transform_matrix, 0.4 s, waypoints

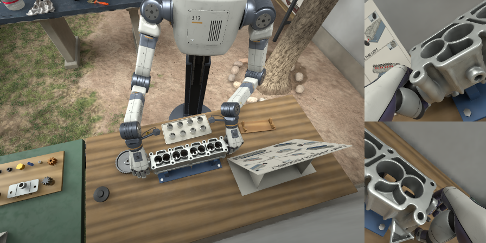R 622 -249 82, -1 0 -100, 96 28 0, 36, tips 15 21 124, 21 72 125, 4 72 125, -12 73 122, -27 75 109. L 508 153 51, 20 -4 -98, -93 -33 -17, 0, tips 17 -43 120, 21 -56 122, 5 -32 107, -8 -27 89, -19 -31 84. Base. Camera 854 -77 950, -49 -1 -87, -4 100 1
right matrix: -0.282 0.959 -0.005 0.622 0.959 0.282 0.001 -0.249 0.002 -0.005 -1.000 0.082; gripper: 0.036; thumb: 0.015 0.021 0.124; index: 0.021 0.072 0.125; middle: 0.004 0.072 0.125; ring: -0.012 0.073 0.122; little: -0.027 0.075 0.109
left matrix: 0.321 -0.927 0.196 0.508 -0.942 -0.334 -0.037 0.153 0.100 -0.172 -0.980 0.051; gripper: 0.000; thumb: 0.017 -0.043 0.120; index: 0.021 -0.056 0.122; middle: 0.005 -0.032 0.107; ring: -0.008 -0.027 0.089; little: -0.019 -0.031 0.084
base: 0.000 0.000 0.000

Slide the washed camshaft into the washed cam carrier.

right matrix: -0.282 0.959 -0.002 0.621 0.959 0.282 0.001 -0.249 0.002 -0.002 -1.000 0.076; thumb: 0.015 0.021 0.125; ring: -0.012 0.073 0.121; little: -0.028 0.076 0.109
left matrix: 0.312 -0.929 0.197 0.507 -0.945 -0.325 -0.040 0.151 0.102 -0.174 -0.980 0.056; thumb: 0.018 -0.062 0.112; index: 0.021 -0.048 0.119; middle: 0.005 -0.024 0.098; little: -0.017 -0.031 0.084
